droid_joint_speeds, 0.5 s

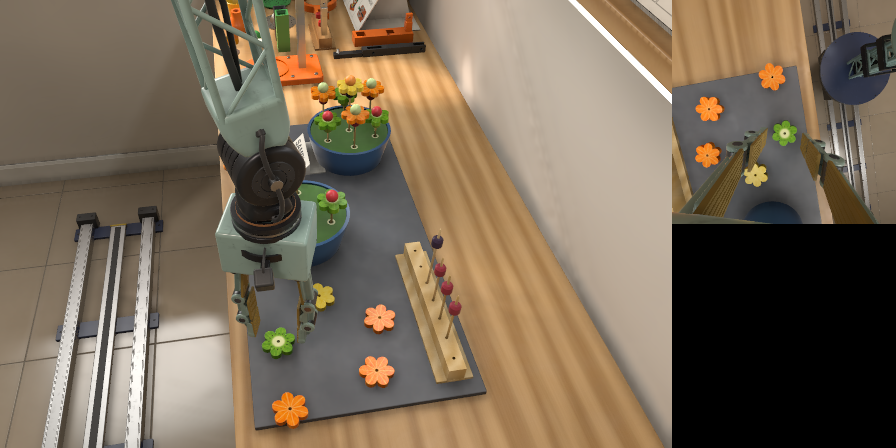R joints -21 38 134 6 8 -57, 542 202 867, 0 2 -100, -95 31 1, 66. Torso joints 153. Camera 534 -356 1648, 12 69 -71, 99 -17 1

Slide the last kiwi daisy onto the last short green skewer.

[0.00, 0.04, 0.00, -0.05, -0.05, 0.06, 0.62, 0.000]
